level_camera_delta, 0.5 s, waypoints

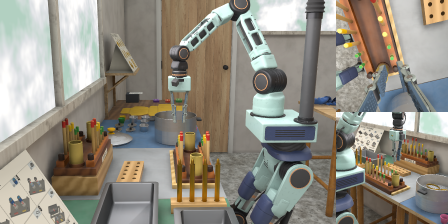R 49 341 1454, 0 100 0, -100 0 -2, 26. Base. Camera 541, 0 21 98, 100 0 0

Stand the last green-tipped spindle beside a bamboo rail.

R531408532500499499564
